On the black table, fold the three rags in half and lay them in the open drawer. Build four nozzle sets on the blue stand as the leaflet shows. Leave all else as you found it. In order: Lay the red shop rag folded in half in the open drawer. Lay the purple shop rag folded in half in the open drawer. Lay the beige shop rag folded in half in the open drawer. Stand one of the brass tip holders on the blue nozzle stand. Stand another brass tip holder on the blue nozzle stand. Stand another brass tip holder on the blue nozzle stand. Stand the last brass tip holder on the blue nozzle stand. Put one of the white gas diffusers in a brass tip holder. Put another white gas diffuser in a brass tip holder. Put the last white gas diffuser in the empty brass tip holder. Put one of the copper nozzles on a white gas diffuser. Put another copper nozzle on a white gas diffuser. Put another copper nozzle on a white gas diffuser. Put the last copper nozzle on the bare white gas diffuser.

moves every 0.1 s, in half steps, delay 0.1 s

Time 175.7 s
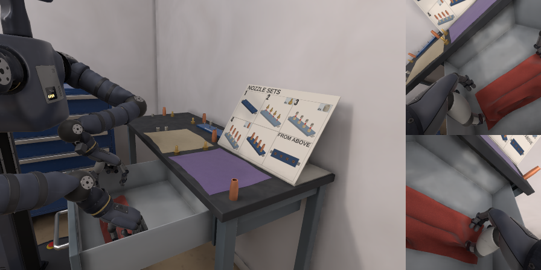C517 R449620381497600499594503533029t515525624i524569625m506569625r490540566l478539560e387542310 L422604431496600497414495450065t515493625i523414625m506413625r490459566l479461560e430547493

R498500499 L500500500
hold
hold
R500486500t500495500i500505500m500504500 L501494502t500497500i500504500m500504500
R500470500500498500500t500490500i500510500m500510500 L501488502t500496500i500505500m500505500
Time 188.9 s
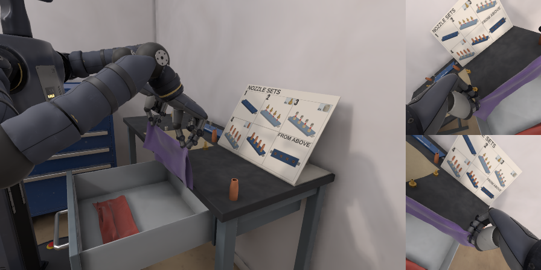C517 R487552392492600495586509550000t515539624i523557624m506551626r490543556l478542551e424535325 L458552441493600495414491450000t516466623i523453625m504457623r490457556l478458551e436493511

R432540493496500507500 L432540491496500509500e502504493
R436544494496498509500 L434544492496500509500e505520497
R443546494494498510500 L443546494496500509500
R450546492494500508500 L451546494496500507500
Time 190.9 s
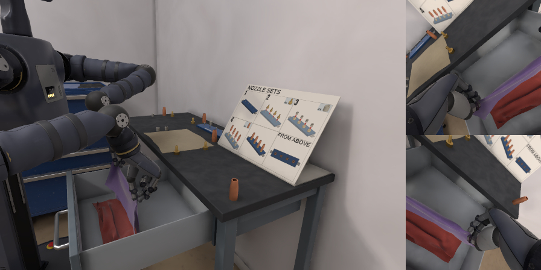C517 R459586386478597487583526549000t515539624i523557624m506551626r490543556l478542551e404537313 L430586435478597487416475451000t516466623i523453625m504457623r490457556l478458551e438515505

L500500500
hold
hold
hold
hold
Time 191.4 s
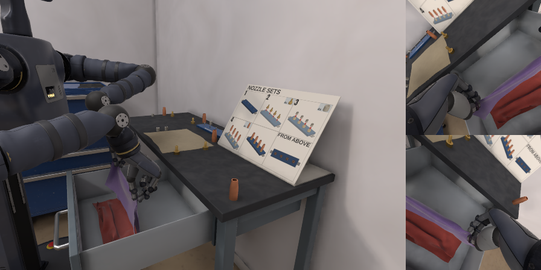C517 R459586386478597487583526549000t515539624i523557624m506551626r490543556l478542551e404537313 L431586435478597487416475451000t516466623i523453625m504457623r490457556l478458551e438515505

hold
hold
R505504503 L505504503
R512510507 L510510508
R520518511 L518518512
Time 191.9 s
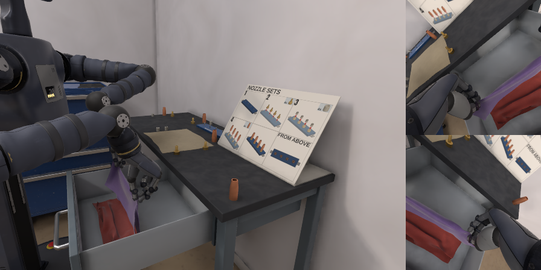C517 R460587386478597487583526549000t515539624i523557624m506551626r490543556l478542551e405538314 L431587435478597487416475451000t516466623i523453625m504457623r490457556l478458551e438516505

R522522513499500498500 L522522515
R522522515 L524524514502500499500
R522522515 L524524514
R522522515501500498500 L522524513499500498500
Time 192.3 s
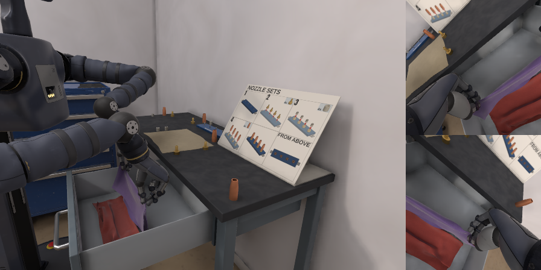C517 R465592389478597487583525549000t515539624i523557624m506551626r490543556l478542551e408543318 L437592438478597488416475451000t516466623i523453625m504457623r490457556l478458551e437517508

R522522515 L521522515499500498500
R522522513501500498500 L521520515501500496500
R522522513503500495500 L520520513503500495500
R520522511503500495500 L520522511503500495500
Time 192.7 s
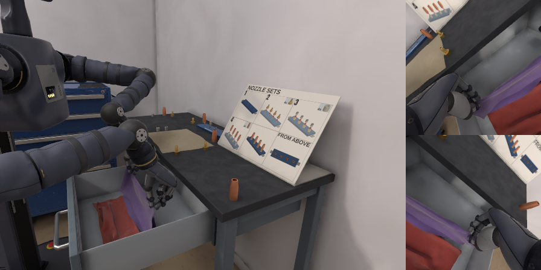C517 R470597392480597488584523549000t515539624i523557624m506551626r490543556l478542551e410547322 L441597441481597489416478451000t516466623i523453625m504457623r490457556l478458551e437519510

R518520512503500495500 L520522511503500495500e501500496
R518520512504500493500 L520520511505500495500e501500498
R518520512504500493500 L517520510504500493500e500506500
R517522508503502495500 L515522511e499508496
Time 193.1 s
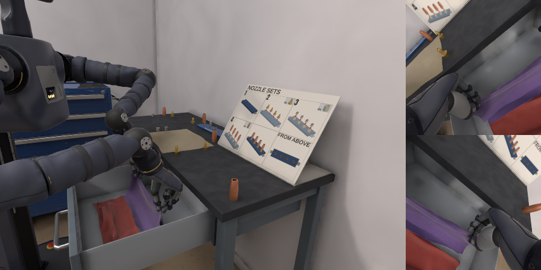C517 R474602394484598491585518550000t515539624i523557624m506551626r490543556l478542551e411551324 L445602444485598491415482451000t516466623i523453625m504457623r490457556l478458551e437520510

R515524509503500495500 L515522511503500495500e499510496
R513524509503500495500 L515522509503500495500
R513524509504500493500 L512524507502500493500e495526503
R512524507 L512524507502500493500e493532504
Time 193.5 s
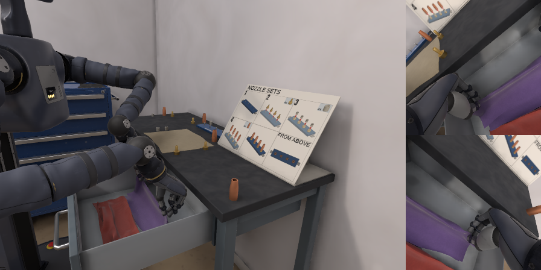C517 R478607396488599493585514550000t515539624i523557624m506551626r490543556l478542551e410554326 L449607445488599493414486450000t516466623i523453625m504457623r490457556l478458551e436523510

R510524508503500495500 L510524508503500495500e493532504
R510524508503500495500 L510524508503500495500
R510526506503500495500 L510526508503500495500
R510524506 L510524506
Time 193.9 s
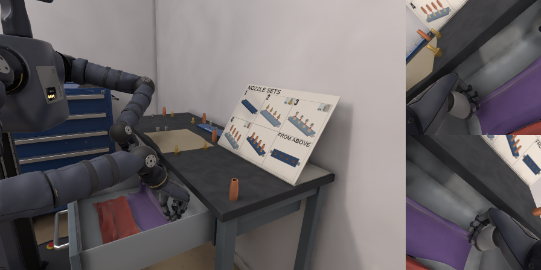C517 R480612398491599495586510550000t515539624i523557624m506551626r490543556l478542551e410556328 L451612447492600495414491450000t516466623i523453625m504457623r490457556l478458551e435529510

R510524506501500496500 L510524506501500498500e492526502
R510524506501500496500 L510524506501500498500e489532505
R508524506 L508526506501500498500e490530503
R505520505501500498500 L505520505e494518500
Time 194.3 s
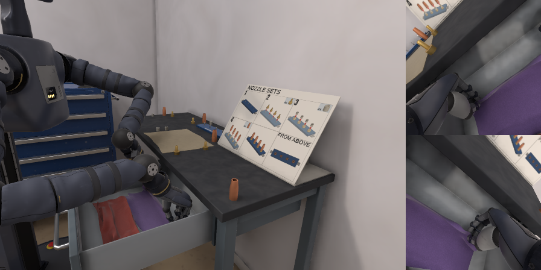C517 R482617399493600496586508550000t515539624i523557624m506551626r490543556l478542551e410559330 L453617448493600496414492450000t516466623i523453625m504457623r490457556l478458551e433534511

R502514501 L503514503501498498500
R500506500 L502506501
R500502500
hold
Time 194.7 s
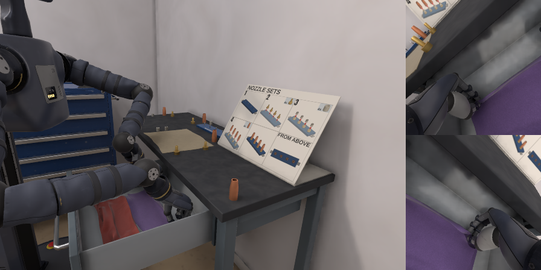C517 R483619399494600496586507550000t515539624i523557624m506551626r490543556l478542551e410559331 L454619449494600497414494449000t516466623i523453625m504457623r490457556l478458551e433536511

hold
Rt502517493i499495498m500492495r500500501l500500501 Lt501486495i498507497m502504498r500501501
Rt501505497i500501500m501502498r500498503l500500503 Lt500494498i500497500m502493500r500502503l501501503
Rt500492500i501508501m501512500r500499505l501498506 Lt499504501i501485502m501482502r500501505l501503505
Rt500487501i501510501m500515500r500498505l501498505 Lt499508501i501481501m500478502r500502506l500502504
Rt499485502m500514501r500499504l500499503 Lt499511501i500482500m500481501r500501504
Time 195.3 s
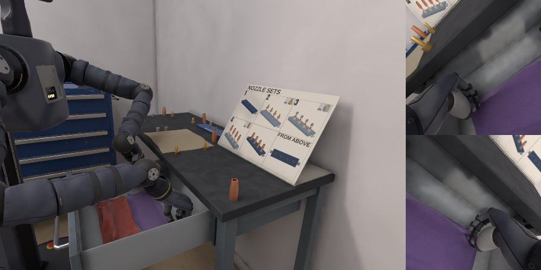C517 R483619399494600496586507550007t516537623i524562625m507558625r490542560l478541555e410560331 L454619449494600497414494449005t516465623i524445626m506446624r490458560l479460555e433536510

Rt499492501m500507500r500500502l500500502 Lt499506501i500491499m501491500r500500502l500500502
Ri500501500r500500502l500500502 Lr500500502
Rr500500502 Lr500500502
Rr500500502 Lr500500502l501500502
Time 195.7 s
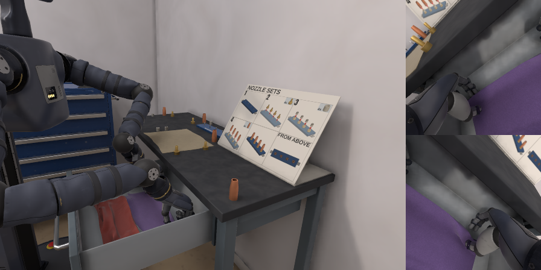C517 R483619399494600496586507550026t515526625i524567625m507568625r490541564l478540558e410559331 L454619449494600497414494449026t515474625i524432625m507432625r490459564l479461558e433536510

Rr500500502l500500501 Lr500500502
hold
Lr500501501l500500501
Rl501499501
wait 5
R500494500t500492500i500508500m500508500 L498492501t500509500i500492501m500492501
R500484500502500499500t500488500i500512500m500512500 L498484499t500512500i500488501m500488501
R498468499 L497470497501500498500i500490500m500490500
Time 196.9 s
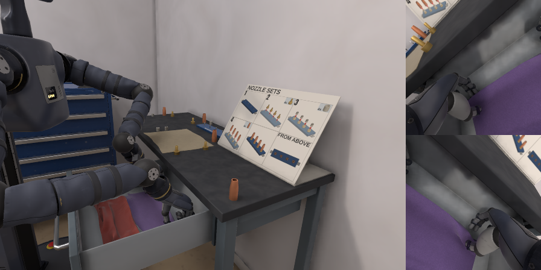C517 R483618399494600496586507550034t515523625i524571625m507572625r490541566l479539560e410559330 L454618449494600497414494449034t514478625i524428626m507428625r490460566l479461559e433535511

R493456496501500498500 L495456497
R488442493501500496500 L490440494501500498500
R484430494503500495500 L484430494503500495500e512462497
R480416493 L479416491e513454495
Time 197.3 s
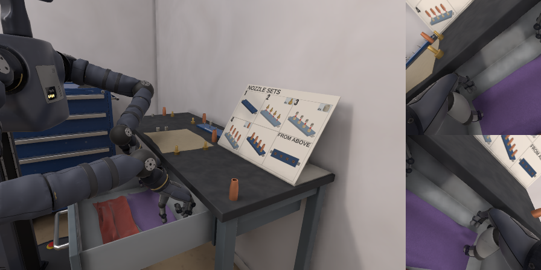C517 R481608398497600498586504550050t514515625i524579625m507580625r490541566l479539560e409554326 L452608448496600498414496449049t514485625i524421625m507421625r490460566l479461559e435529511

R475408492503500497500 L475408492503502497500e511452495
R477404498503500495500 L475408498503500497500
R475410508501500498500 L477412506503500497500
R480414528e526482504 L482416527501502498500
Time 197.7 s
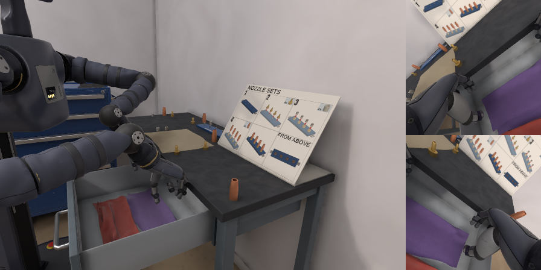C517 R476589397500600500586500550050t514514625i524579625m507580625r490541566l479539560e408547320 L447589447500600500414500449049t514486625i524421625m507421625r490460566l479461559e437520512

R485416547500502500500e543494524 L488416549e492428550
R489422569e562508548 L491422570e484394564
R492432581 L494432582e470392574
R493452586 L496452588501502502500e456428586
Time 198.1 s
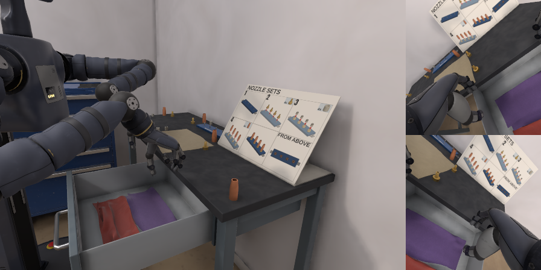C517 R473570411500600500587500549050t514514625i524579625m507580625r490541566l479539560e420548329 L445570461501600500413501450049t514486625i524421625m507421625r490460566l479461559e433501525

R496468588500502500500 L498470589
R497484592 L499484593
R498494598500502500500 L502492597500502500500
R500496603500502500500 L504496604e413494601
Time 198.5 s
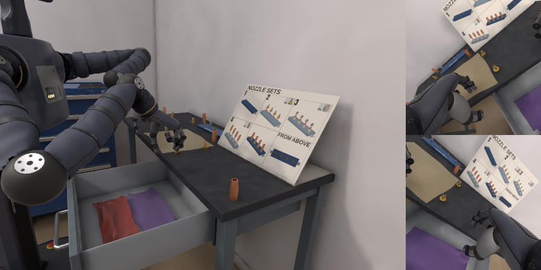C517 R473566428500600500587500549050t514514625i524579625m507580625r490541566l479539560e433551348 L445566478500600500413500451049t514486625i524421625m507421625r490460566l479461559e421496546

R503496607 L505498608500502500500e399506598
R505496606500502500500 L508498610
R507498606 L511498607
R511498598 L514498600500502500500
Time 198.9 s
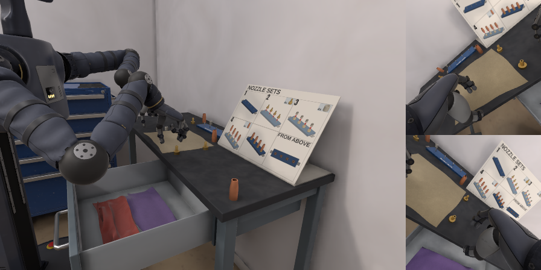C517 R474565450499600500588501547050t514514625i524579625m507580625r490541566l479539560e441552370 L447565501500600500412500453049t514486625i524421625m507421625r490460566l479461559e398498566

R515500589 L518498592
R520502575501502498500 L521500579
R521506565 L524506568
R523518556500502500500 L525518558502502499500e468506510
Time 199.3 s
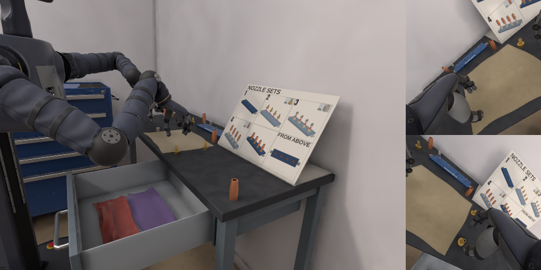C517 R478565469500600500589500546050t514514625i524579625m507580625r490541566l479539560e444550386 L451565519500600500411500454049t514486625i524421625m507421625r490460566l479461559e382502574

R524530552 L526530551
R522544546 L525542547
R521552540 L522552544
R518546530 L519546532
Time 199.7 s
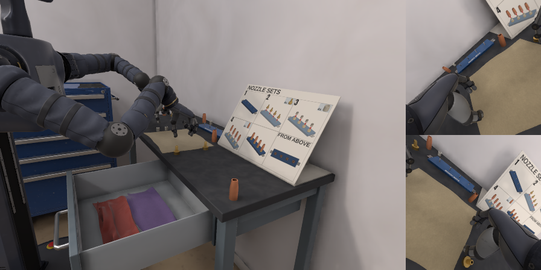C517 R483573479499600499589501546050t514514625i524579625m507580625r490541566l479539560e443550395 L457573530500600500411500454049t514486625i524421625m507421625r490460566l479461559e379504575

R514534521e497502513 L514534521500500500500
R506518509 L506518509
hold
hold
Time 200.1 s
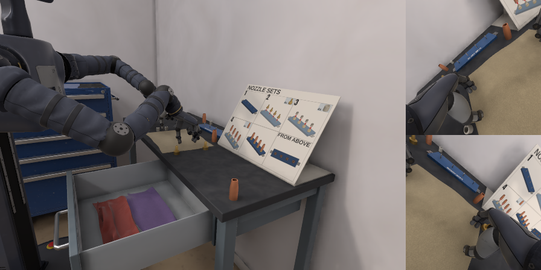C517 R485579483499600499589501546050t514514625i524579625m507580625r490541566l479539560e443551397 L459579534499600500411499455049t514486625i524421625m507421625r490460566l479461559e380506575

hold
R500506500 L500506500
R502514499 L500512500
R500518500 L500516500
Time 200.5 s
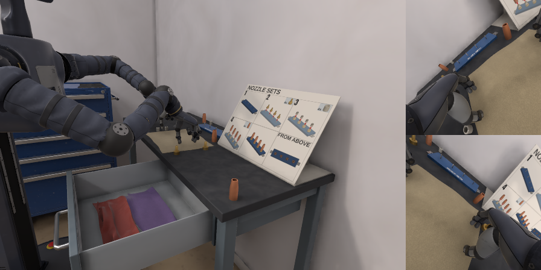C517 R485580483500600500589501546050t514514625i524579625m507580625r490541566l479539560e442551396 L459580534499600500411500455049t514486625i524421625m507421625r490460566l479461559e380506575

R500516500 L500514500
R500514500 L500514500
R500512500 L500514500
R499508498 L499510498
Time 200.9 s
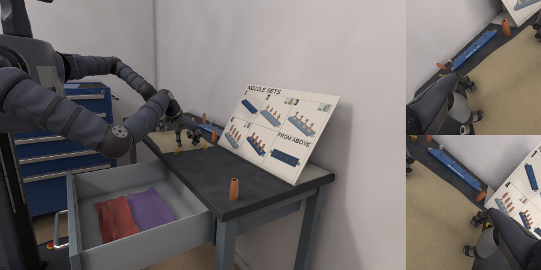C517 R485583483500600499589501546050t514514625i524579625m507580625r490541566l479539560e441553396 L459583534499600500411500454049t514486625i524421625m507421625r490460566l479461559e381507574

R499504498
hold
L500502500
Rt501506500i500496500m499496500 Lt501494499i500504500m500504500
Rt500507500i500495500m500495500 Lt501493500i500505500
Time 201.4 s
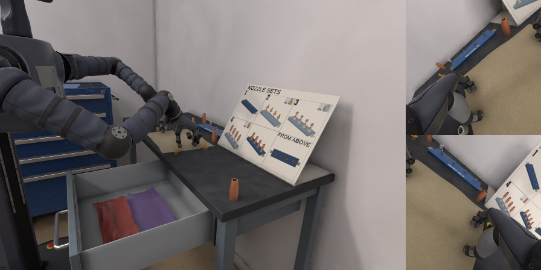C517 R485583483500600500589500546048t515515625i524579625m506578625r490541566l479539560e441553396 L459583534500600500411500454046t515483624i524422625m507422625r490460566l479461559e381507574

Lm500505500
Ri500495500m500495500 Lt500496500i500505500m500505500
Rt500506499i500495500m500495500 Lt500496500i500505500m500505500
Rt500506499i500495500 Lt500496500i500505500m500505500
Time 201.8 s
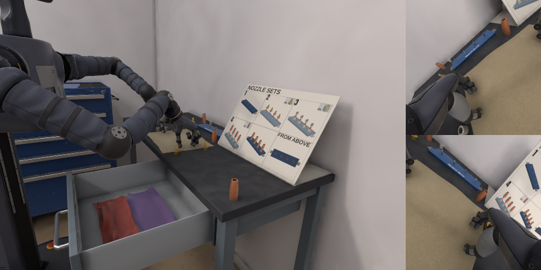C517 R485583483500600500589500546041t515518625i524574626m506573625r490541566l479539560e441553396 L459583534500600500411500454037t515479624i524426625m507427625r490460566l479461559e381507574

Ri500494500m500495500 Lt500496500i500505500m500505500
Rt500504500m500495500 Lt500495500i500506500m500505500
Rt500503500i499494499 Lt500495500i500506500m500505500
Rt500503500i499492499m500495500 Lt500495500i500507500m500505500
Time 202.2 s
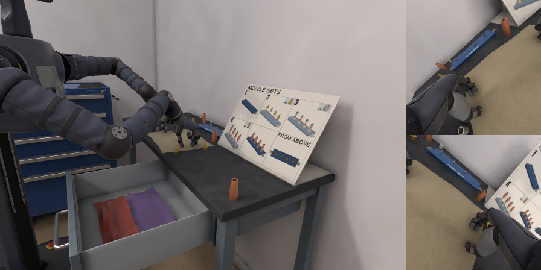C517 R486583483500600500589500546030t515524624i524572626m506567625r490541566l479539560e441553396 L460583534500600500411500454029t515474625i524428626m507433625r490460566l479461559e381507574

Rt500504500m500495500 Lt500495500i500502499m500505500
Rm500495500 Lt500495500m500505500
Rt500504500i500494500m500495500 Lt500495500m500505500
Rt500505500m500495500 Lt500494500m500505500
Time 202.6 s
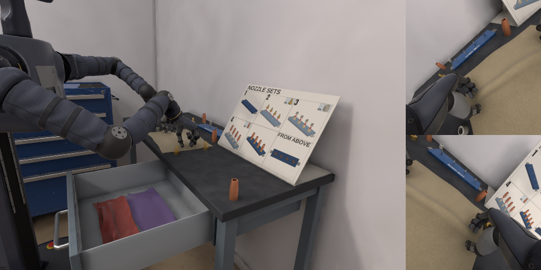C517 R485583483500600500589500546022t515526624i524566625m506562625r490541566l479539560e441553396 L459583534500600500411500454020t515470625i524430625m507439625r490460566l479461559e381507574

Rt500505500i500495500m500495500 Lt500494499m500505500
Rt500505500i500493499m500495500 Lt500493499m500505500
Rt500505500i500492499m500495500 Lt500492499m500505500
Rt500505500i499498499m500495500 Lm500505500
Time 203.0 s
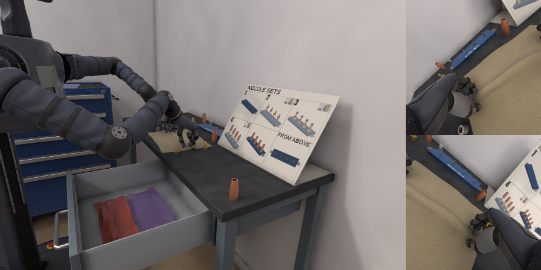C517 R486583483500600500589500546011t515532624i524562626m506556625r490541566l479539560e441553396 L459583534500600500411500454015t515467625i524430625m507444626r490460566l479461559e381507574

Rt500505500m500495500 Lt500498499m500506499
Rt500506500m500494500 Lm500506500
Rt500506499m500499499 Lm499506499
Rt500507499 Lt500493498i499501500m499502498
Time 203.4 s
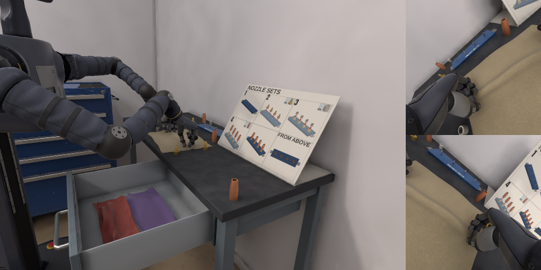C517 R486583483500600500589500546005t515538625i523563625m507553626r490541566l479539560e441553396 L460583534500600500411500454012t515467625i524430625m507449626r490460566l479461559e381507574

Rt500505500 Lt501486496i499505499m499504496r500499498l500500498
Ri500501500 Lt502479493i499508498m499508495r500500497
Rt500505500 Lt502479492i499509498m499508496l501500497
Rt500506499 Lt501486495r500500497
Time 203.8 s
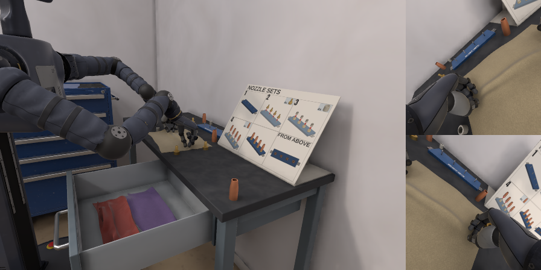C517 R485583483500600500589500546002t514541625i523563625m507554625r490541566l479539560e441553396 L459584534500600500411500454000t518450620i523438623m505454623r490460563l479461557e381507574

Lr500500497l501499498
Rt501509496i500497499m499496498l500500499 Lt499495498i500502500r500500497l501499498
Rt502516493i499493498m499492496r500500497l500500497 Lt497509505i501499502m501498503r500500504l500500504
Rt503520491i499491497m499490495l501500497
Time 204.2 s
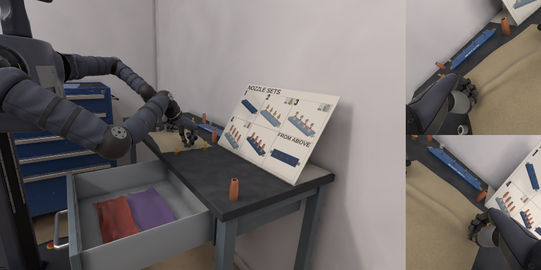C517 R485584483500600500589501546000t516547623i523559624m506553625r490541564l479539558e441553396 L459584534500600500411500454000t518451621i523438624m506455623r490460563l479460557e381507574

Rr500500497 Lt497507504i501501501
Rt501514493r500500497l501501497 Lt497502502i501503501
Lt497501501
R500498500i499495499r500500497l500500498 L500498500t497500501i500504500
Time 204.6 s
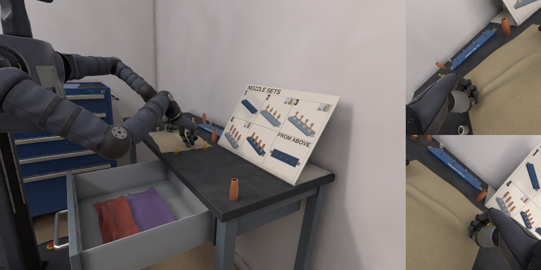C517 R485584483500600500589500546000t517550622i523559624m506552624r490541561l479540555e441553396 L459583534500600500411500454000t518452623i524440626m506455624r490460566l479461560e381507574

R500486500r500500497l500500498 L499488498i500506500
R500478500502500499500l500500498 L501480496i500507500
R500482500t498497502i501499501m500497501r500500507l500499506 Li499507500
L499494498i499509499
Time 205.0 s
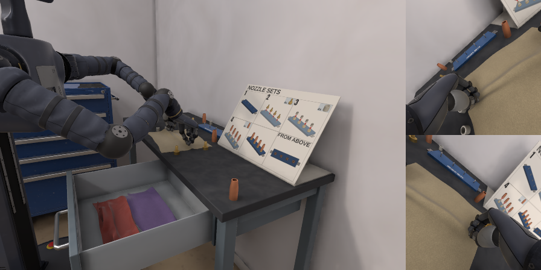C517 R485581483500600500589500546000t517549622i523559625m506551624r491540560l479539554e442552396 L460581534500600500411500455000t518452624i525443627m506454624r490460566l479461560e380507575

Rt498498502i500498501 Li499510498
Ri500496501m500496500 Lt498501500i499505498m500496501l500500499
Rt498494500i500496500m500504499 Lt498503500m500495501
Rt498486500i500505500m500514501 Lt498510501i500497500m501488503
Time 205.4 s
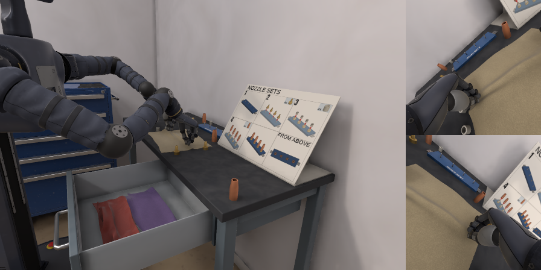C517 R486581483500600500589500546000t517545625i524556626m506550626r490540566l479539560e442552396 L460580534500600500411500455000t517453624i525445627m506454624r490460566l479461559e380507575

Rt498481499i501514499m501518500 Lt497527503i502481502m501471505
Rt499473500i500519500m500523500 Lt498542501i500463500m501455502l500500501
Rt500472500i499522500m500522499 Lt499540498m500466499
Rt500471500i499528500m499527499 Lt500527497i498477497m499478497
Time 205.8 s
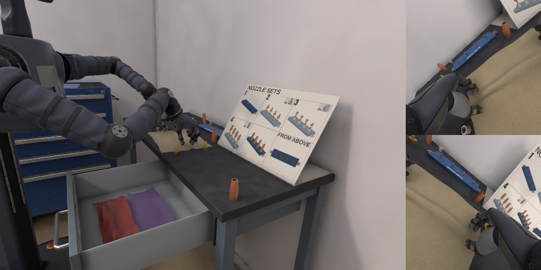C517 R486581483500600500589500546042t515518625i524575626m507575626r490540566l479539560e442552396 L460580534500600500411500454062t515491626i526414628m507414627r490460566l479461560e380507575

Rt500479500i500522500m500522500 Li498489498m499490498
Lm500494499
Lt500501500
hold
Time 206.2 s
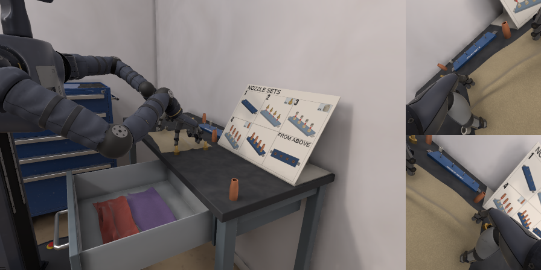C517 R485581483500600500589500546085t515497625i524596626m507597626r490540566l479539560e442552396 L459580534500600500411500454085t515503624i524403626m507403625r490460566l479461560e380507575

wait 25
R500504500 L500504500
R500508500 L500510500
R500512500 L500512500
R500512500 L500512500
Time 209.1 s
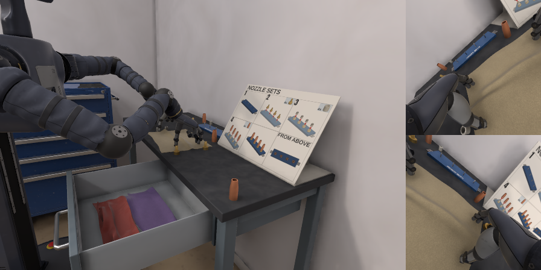C517 R486582483500600500589500546085t515497625i524596626m507597626r490540566l479539560e442553396 L460582534500600500411500454085t515503624i524403626m507403625r490460566l479461560e381507574

R500512500 L500512500
R499512498 L500512500
R499510498 L498508499
Rt500499500 L498508499
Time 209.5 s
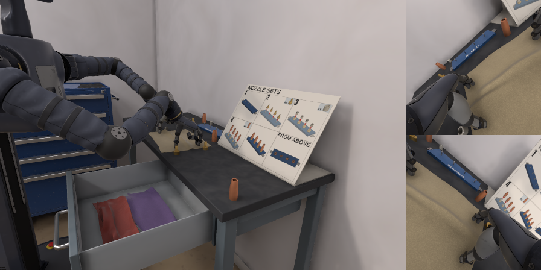C517 R485583483500600501589499546085t515497625i524596626m507597625r490540566l479539560e441553396 L460583534500600500411500454085t515503624i524403626m506403625r490460566l479461560e381508574

Rt500504500i500499500m500497500r500500499l500500499 L500508500498500501500
R500508500t500510501i499496500m500494500r500500497l500500498
Rt500515501i499493501m500492500l501500497 Lt500498500i500501500m500502501
Rt501520501i499491501m500488500r500500497 Lt500490500i500509500m500511501
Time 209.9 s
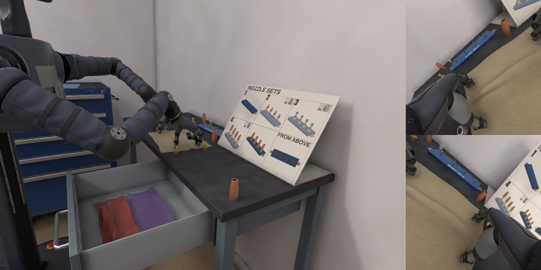C517 R485583483501600501589499546081t515499625i524594626m507597625r490540565l479539559e441553396 L460584534501600500411501454085t515503624i524403626m506403625r490460566l479461560e381508574

Rt501520501i500492501m500489500r500500497l501501497 Lt500488500i500511500m500513501
Rt501518500i500493500m500491500 Lt500487500i500511500m500512500
Rt501517499i500493500m499494500r500500497l500500498 Lt500488500i500511500m500499500
Rt501516498i500494499m500496499r500500497l500500498 Lt500488500i500511500
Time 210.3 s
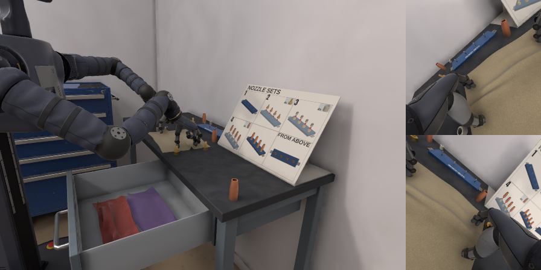C517 R485583483500600500589500546062t515508626i523587627m507584625r491540561l479540555e441553396 L460583534501600500411501455067t515494624i524415626m506408625r490460566l479461560e381508574

Rt501516498i500493499m500495499l500500498 Lt501488500i500512500
Rt501517497i500489499m500491499r499501497l500501498 Lt501489500i500507500
Rt501518496i500487498m500489498l500501498 Lt501498500i500501499m500501500
Rt501517496i499487498m500489498 Lt501494500i499506499m500507500r500500499l500500499
